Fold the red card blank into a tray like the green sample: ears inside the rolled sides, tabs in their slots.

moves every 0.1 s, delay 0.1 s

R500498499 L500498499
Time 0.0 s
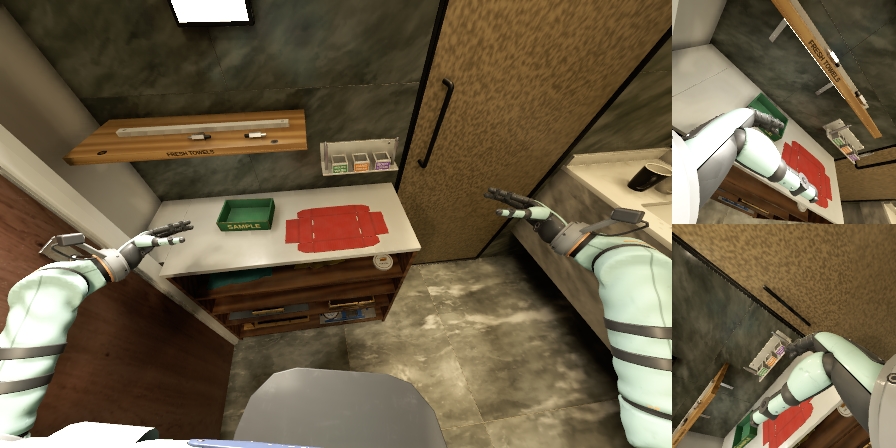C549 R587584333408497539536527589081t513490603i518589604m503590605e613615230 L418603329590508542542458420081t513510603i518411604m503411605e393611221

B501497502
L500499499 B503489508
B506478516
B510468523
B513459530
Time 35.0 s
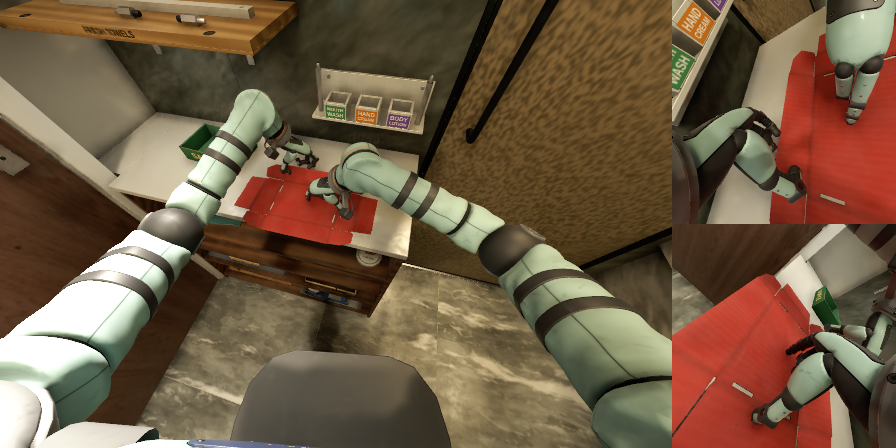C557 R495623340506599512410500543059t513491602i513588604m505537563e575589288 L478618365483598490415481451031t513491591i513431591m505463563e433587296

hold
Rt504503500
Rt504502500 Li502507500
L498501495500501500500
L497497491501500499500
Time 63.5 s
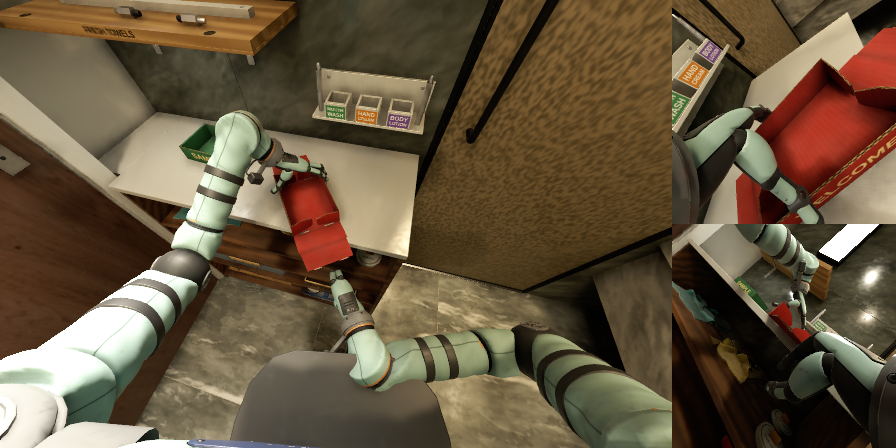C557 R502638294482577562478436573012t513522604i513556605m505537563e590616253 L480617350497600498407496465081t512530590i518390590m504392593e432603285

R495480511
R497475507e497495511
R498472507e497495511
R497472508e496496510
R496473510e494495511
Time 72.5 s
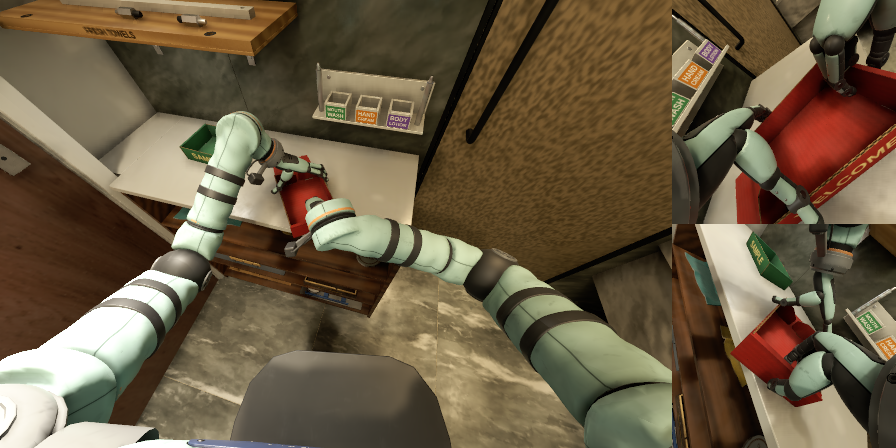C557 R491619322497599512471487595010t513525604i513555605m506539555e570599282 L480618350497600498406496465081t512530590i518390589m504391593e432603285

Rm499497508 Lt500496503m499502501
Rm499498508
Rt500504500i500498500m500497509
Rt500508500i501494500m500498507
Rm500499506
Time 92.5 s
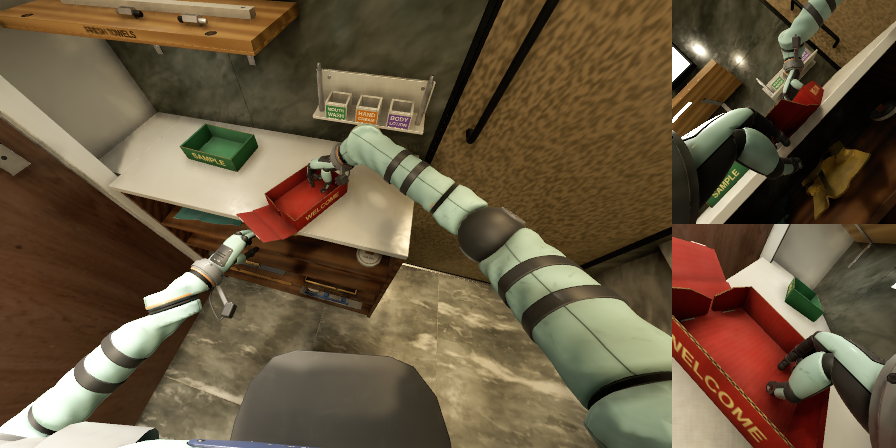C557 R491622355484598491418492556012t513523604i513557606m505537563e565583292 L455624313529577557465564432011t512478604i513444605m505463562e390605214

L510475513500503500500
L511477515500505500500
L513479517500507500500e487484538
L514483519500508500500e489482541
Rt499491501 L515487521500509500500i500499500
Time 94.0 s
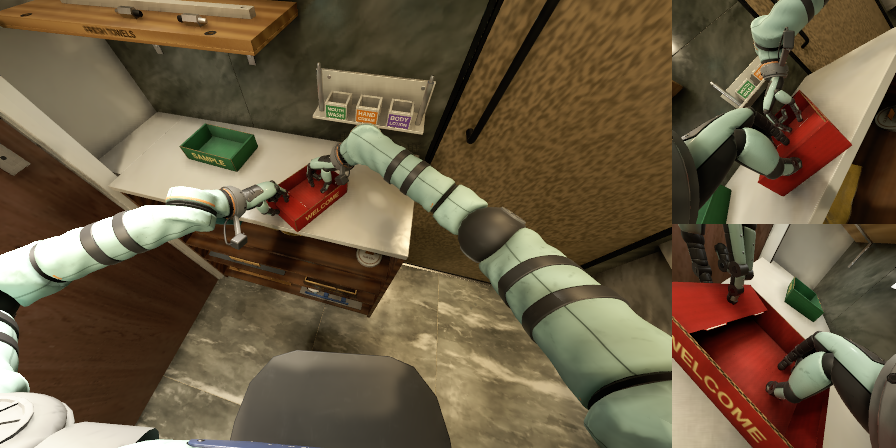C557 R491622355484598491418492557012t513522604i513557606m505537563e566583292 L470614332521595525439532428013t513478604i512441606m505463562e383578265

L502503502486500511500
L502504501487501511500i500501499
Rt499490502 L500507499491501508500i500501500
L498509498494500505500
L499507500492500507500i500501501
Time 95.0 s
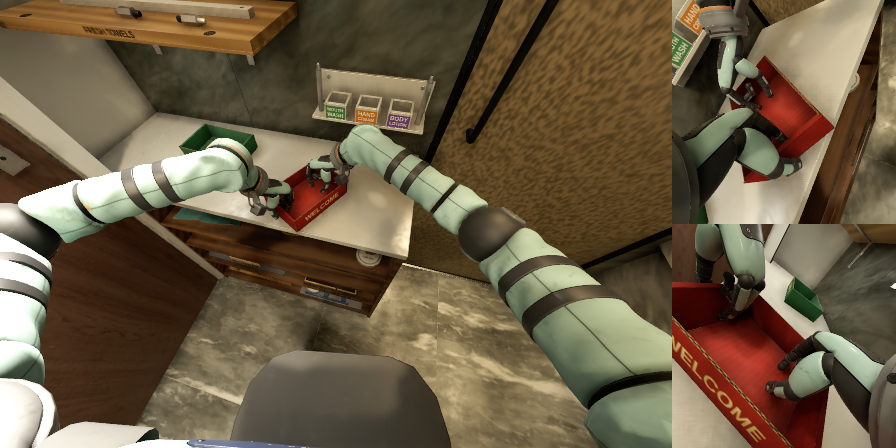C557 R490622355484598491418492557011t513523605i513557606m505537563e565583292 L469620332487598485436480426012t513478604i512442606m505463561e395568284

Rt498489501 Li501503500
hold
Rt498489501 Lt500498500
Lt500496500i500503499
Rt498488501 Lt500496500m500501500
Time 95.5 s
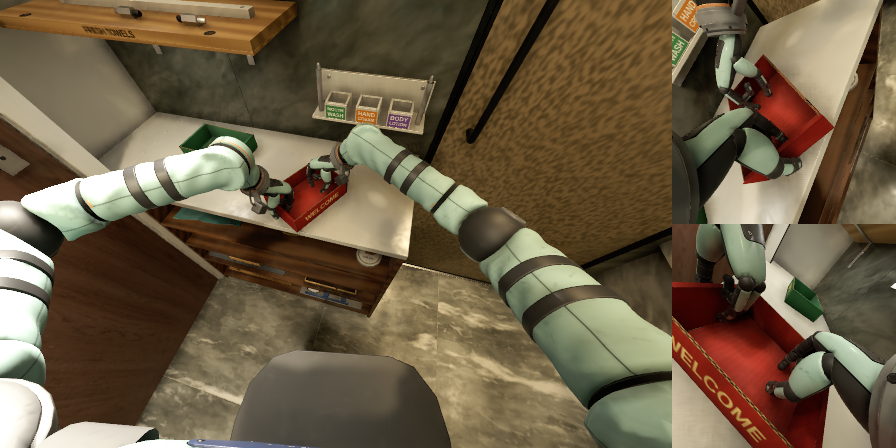C557 R490622355484598491418492557012t513523604i513557606m505537563e565583292 L469620331487598484436479426012t513477604i513442606m505463562e395568285

Lt500496500m500501500
Lt500496500i500501500m500501500
Lt500496500m500500501
Lt500496500
Lt500495498i501507498m500499500
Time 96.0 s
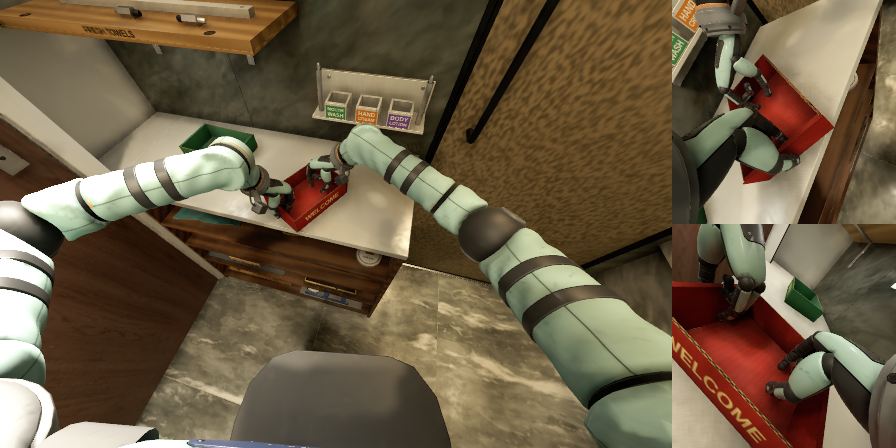C557 R490622355484598491418492557012t513522604i513557606m505537563e565583292 L469620331487598484436479426006t513472605i513442606m505463562e395568285

L499502499t502484494i503519494m500500498
Lt503474487i505529487m500500497
Lt504472486i506530486
Rt498489501 Li505528487m500500497
Lt504472485i504522489m500500498
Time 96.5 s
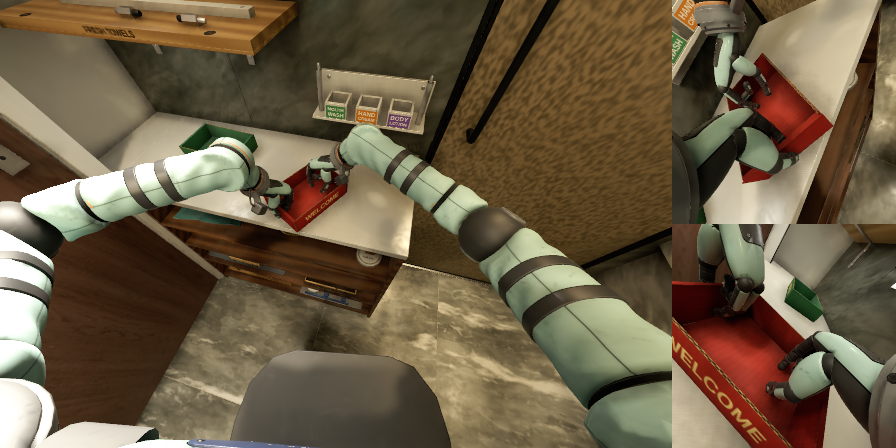C557 R490622355484598491418492557012t513522604i513557606m505537563e565583292 L469620331486598484436479426000t513468603i514455602m505462559e395568285

Lt504472485i503515493
L500499499502499499500m500500498
L500498499503499497500i503516492
L500498499504500496500m500500498
Rt498490502 L500497499504500497500
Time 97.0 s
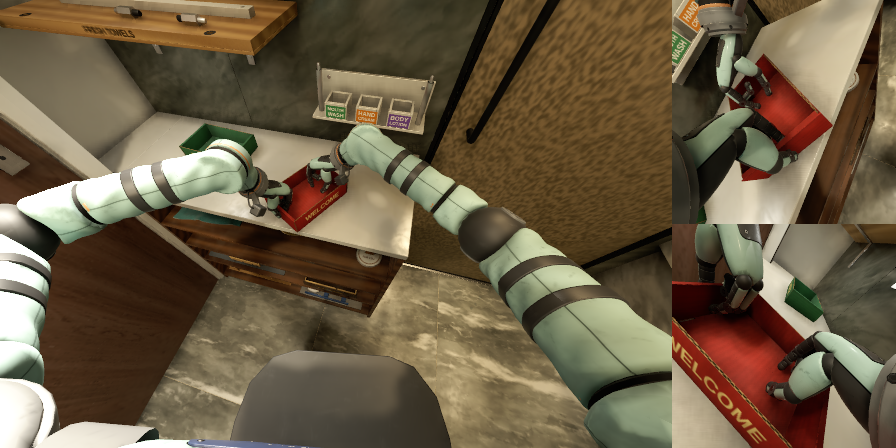C558 R490622354484598491418492557012t513522604i513557606m505537563e565583292 L469620331489598486436482425000t513467603i514455602m505460559e395568284

hold
Lm500500498
hold
Rt498490501
L501497500
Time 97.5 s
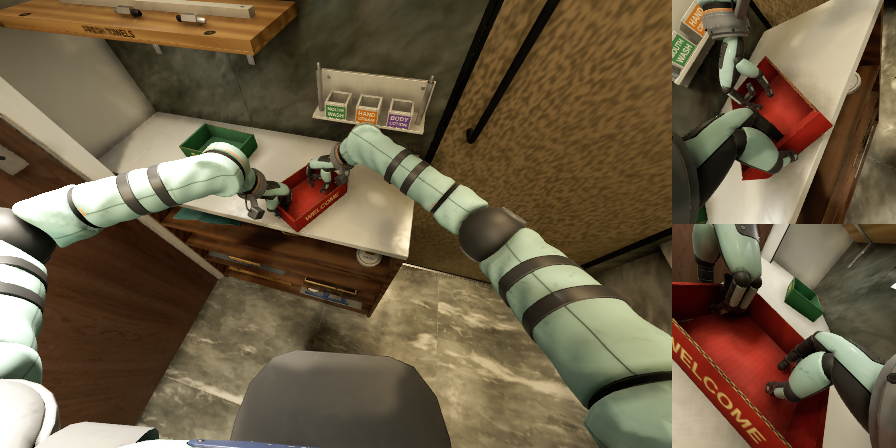C558 R490622354484598491418492557012t513522605i513557606m505537563e566583292 L469620331490599488436484425000t513467603i514454603m505458559e393568283

L501497500501500499500t503479490i502513494m500500499
L500498500t501492497i501505498
Rt498491501 L500499500t500501500i500499500m500501500
Lt500501500i500499500m500501500
L500497500501500499500t500502500i500499500
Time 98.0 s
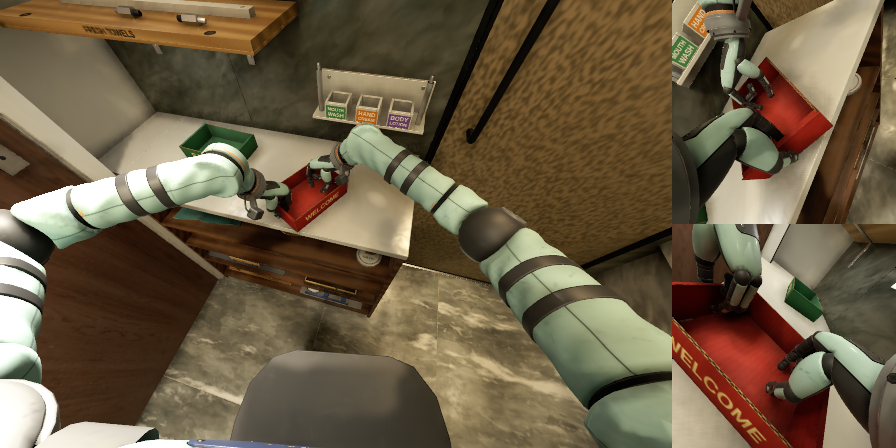C557 R490622355484598491418492557012t513522604i513557606m505537563e566583292 L469620331491599489435486425001t513469603i514453603m505458559e393569283

L500494499504500497500i500499500
L500491498507500494500
L499493498510500491500
L498497498511500490500
L499501498509500492500
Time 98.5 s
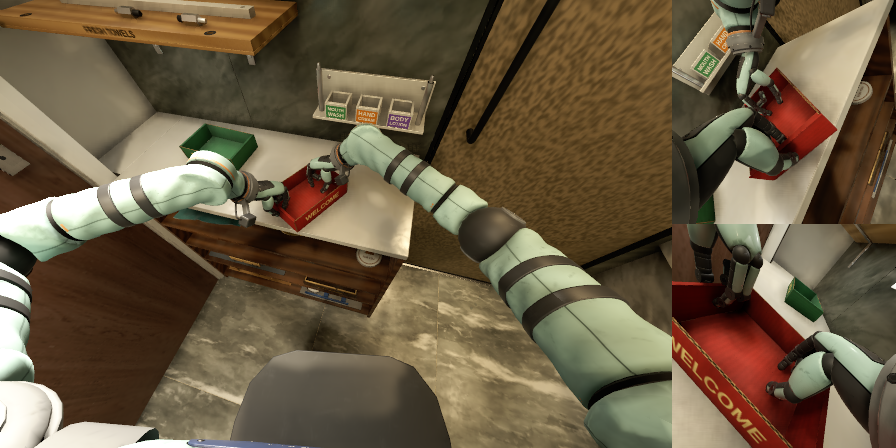C557 R491622355484598491418492557012t512522604i513557606m505537563e566583292 L468617331501600501435502424003t513470603i514451603m505459559e389569278

L500503499506500495500
L501502499503500498500
Rt499491502 Li500501499
L501500500
hold
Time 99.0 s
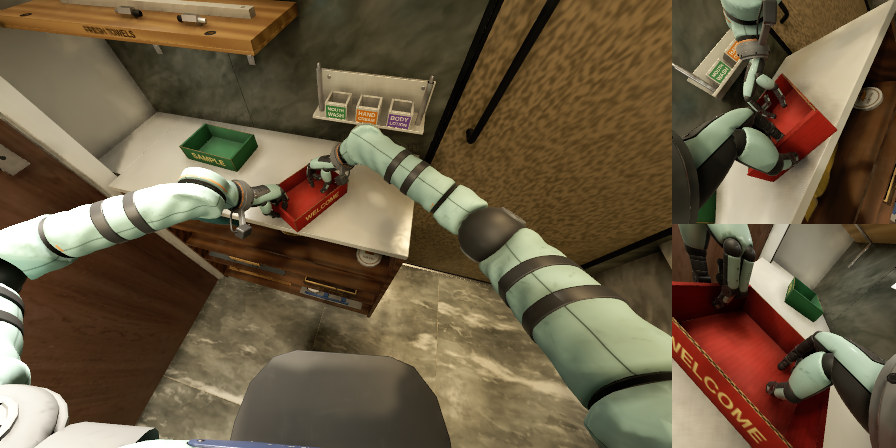C557 R491622355484598491418492557012t513522604i513557606m505537563e566583292 L468618331508599509435512425003t513470603i514451603m505459559e386572273

Rt499491501
Lm500499500
L501500500
hold
hold
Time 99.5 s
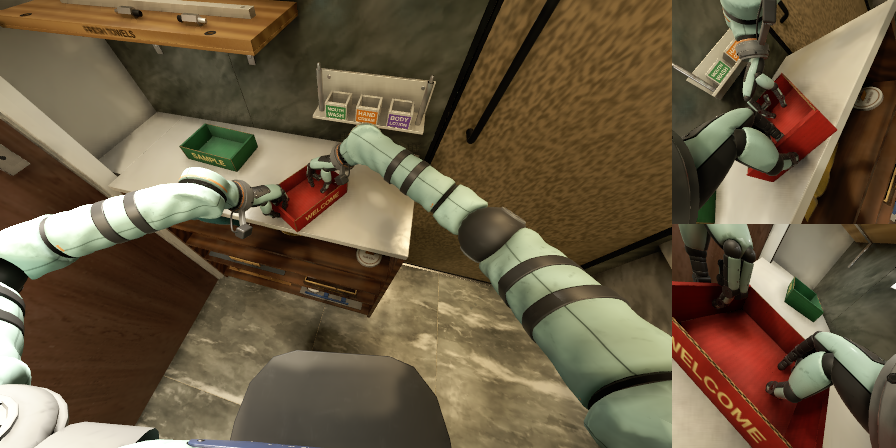C557 R491622355484598491418492557012t513522604i513557606m505537563e566583292 L469618331508599509435512425003t513470603i514451603m505458559e386572273

Lt500502501i499492503m500505504
L501501499t500499501
Lt500498501i499493502
L500501499500500500500t500497500
L500501499501500499500t500496500
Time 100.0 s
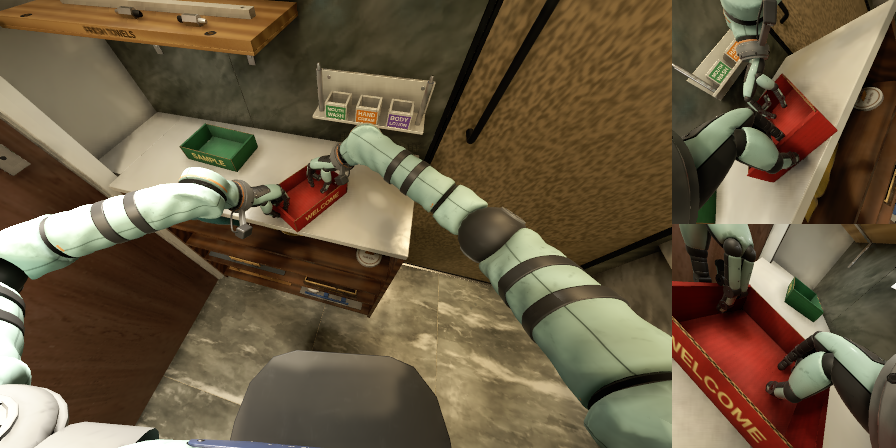C557 R491622355484598491418492556012t513523604i513557606m505537563e565583292 L469618331508599509435512425004t513470604i513444605m505462561e386572273

Lt500495500i500499500m500501501
L500501500t501494498i501507499m500501500
Lt502484493i503518495m500501498
Lt503474486i504527488m500500498
Lt504472484i504524487m500500498
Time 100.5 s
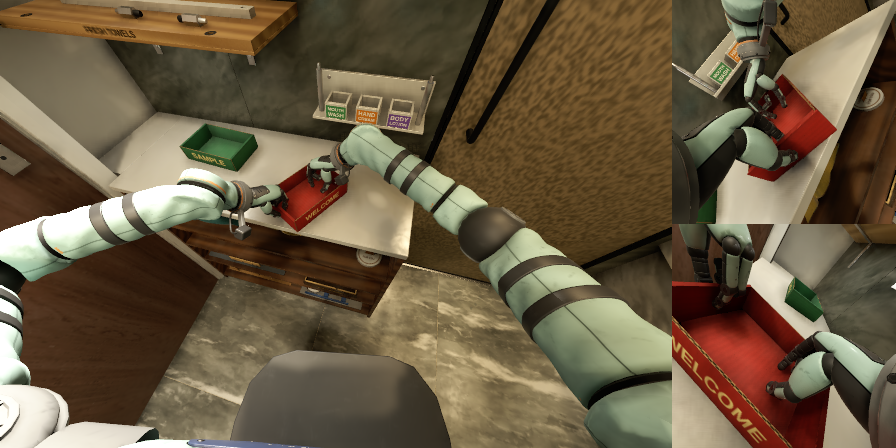C557 R491622355484598491418492556012t512522604i513557606m505537563e566583292 L468618331509599510435513425000t513466604i514452604m505463560e386573272

Lt504472485m500500498
Lm500500498
Lm500500498
Lm500500497
Lt503476488i503519491m500500498
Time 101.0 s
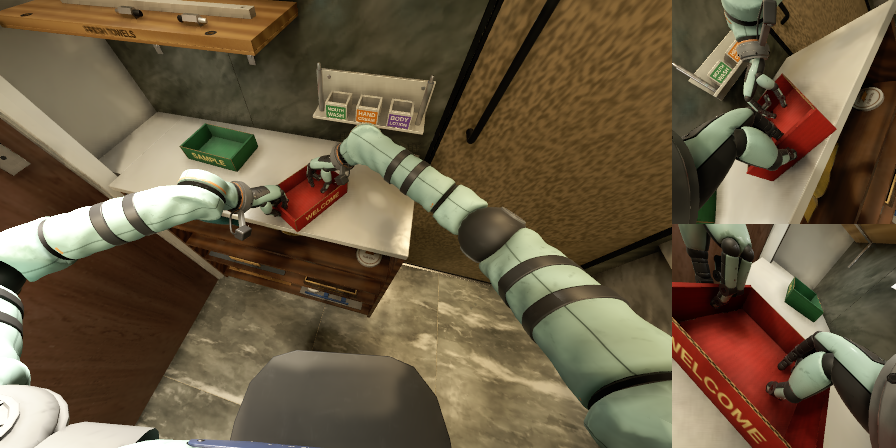C557 R491622355484598491418492556012t512522604i513557606m505537563e566583292 L468618331509599510435513425000t513465603i514452603m505462557e386573272

Lt501490496i501508497m501500500
Lt500501500i501500500m500500502
Lt500501500i500499500
Lt500502500i500499500
Lt500501500i500498500
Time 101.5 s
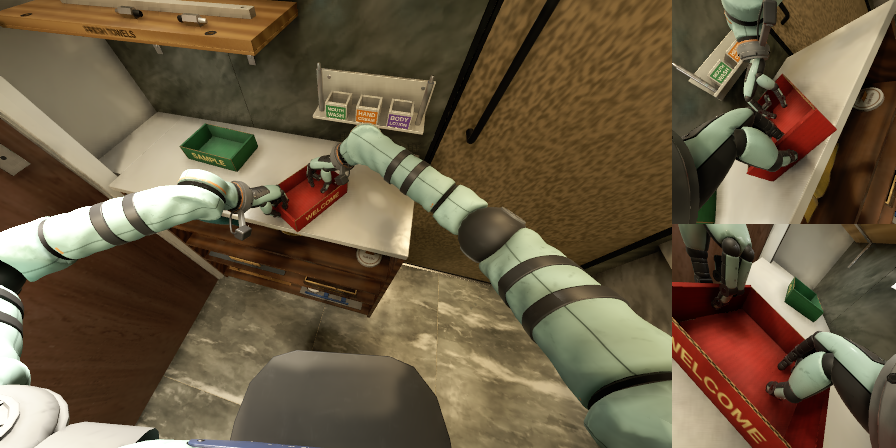C557 R491622355484598491418492557012t513522604i513557606m505537563e566583292 L468618331509599510435513425000t513467604i514450604m505462558e386573272

Lt500504500i500495500
L501499500t500510500i499493501m500500502
Lt500511500
Lt500507500i499497501
Li499500501m500500502
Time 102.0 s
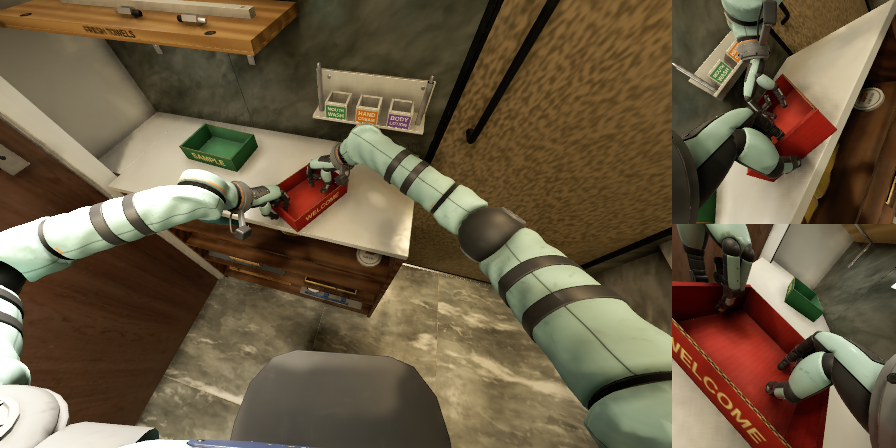C557 R491622355484598491418492557012t513522604i513557606m505537563e566583292 L468618331509599510435513425011t513477604i514444605m505462559e386573272

Lm500500503
L501499500
L501499500m500500504
Lm500501504
hold
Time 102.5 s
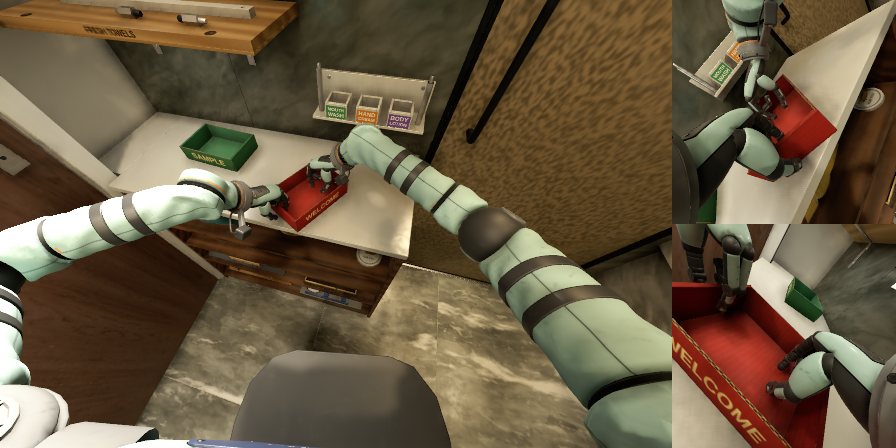C557 R491622355484598491418492557012t513522604i513557606m505537563e566583292 L468618331509599510435513425012t513478604i513444606m505463562e386573272

Lm499501503
R502506498t500490501i500502500 L501499500t500501501i500498500
R502496499t500483501i500507500 L501491500500500500500t500507501i500492500
R502482499t500477500i500511500 L501480500t500511501i500488500
R501469498t500483499 L497472499502500498500t500510500
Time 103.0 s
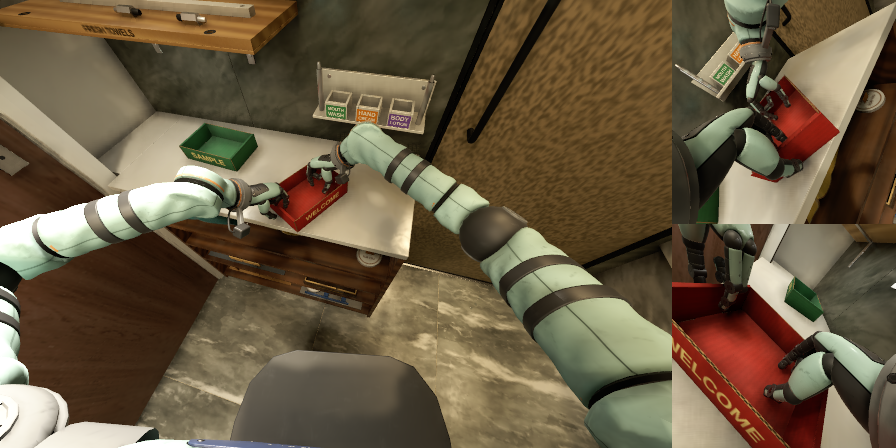C558 R491620354484598491418492557023t513513605i513560606m505537563e566582291 L469615330509599510435513425017t513481605i513440606m505464565e386571271

R501465497500500501500t500499499 L491470495504500497500m500500499
R508471491500501501500t500506500 L479471492507500494500
R518478485501502502500t500507500 L470472492510500491500m501499498
R528487480502503503500 L478481494508500493500
R536493475503504504500 L492493497
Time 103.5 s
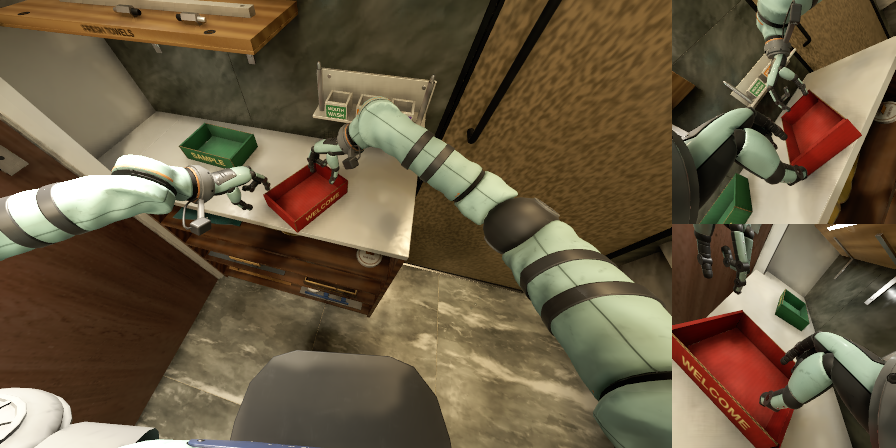C558 R496606350482598493420489558031t513509605i513568606m505537563e575578293 L459600328519596522438529427029t512490605i513432606m505464563e377559261

R539495473503504504500t500501500
R540495472502504504500t500501500
R539495471502504504500
R538495471502504504500
R538495471502504504500e538508466
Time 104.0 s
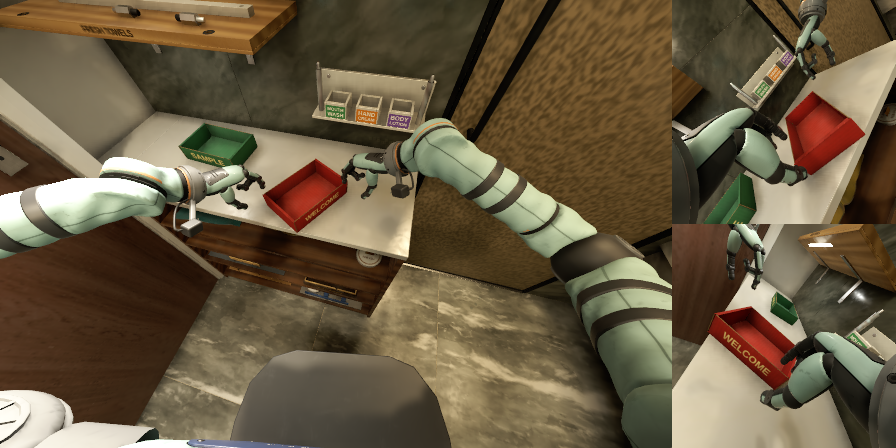C558 R516603335474597501426479564030t513510604i513568606m505537563e600584280 L458600328520595523438531428029t512490605i513432606m506463563e375556258

R538496472502504504500
R525497482
R510499493500501501500
R502500499500500500500
hold
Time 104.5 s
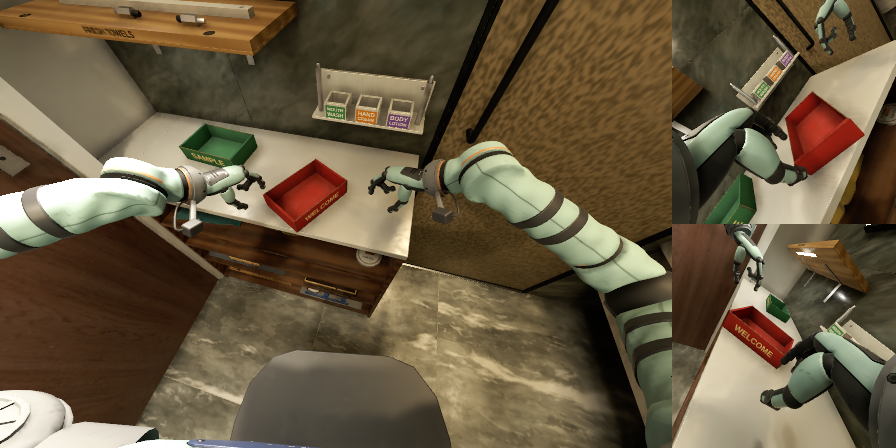C558 R529602326470595505430474567030t513510604i513568606m505537563e615586266 L458600328520595523438531428029t512490605i513432606m506463563e375557258

hold
hold
hold
R502499499 L500498498
L500498498
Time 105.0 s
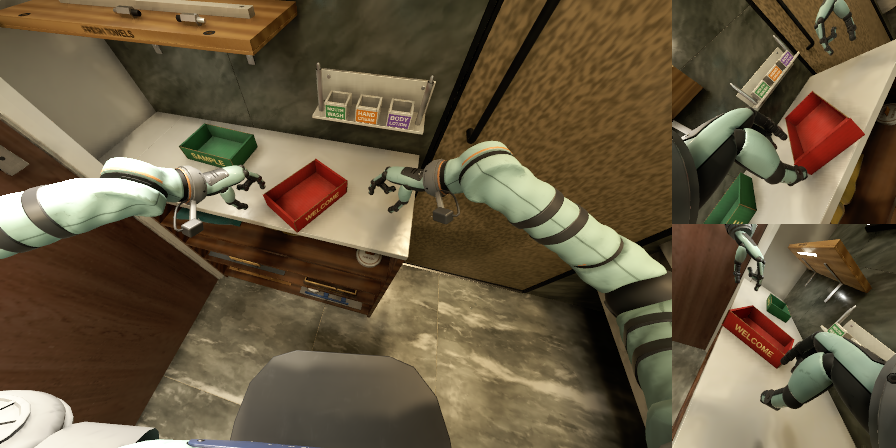C558 R529602326470595505430474567030t513510604i513568606m505537563e615586266 L458600328520595523438531428029t512490605i513432606m506463563e375557258

hold
hold
hold
hold
hold
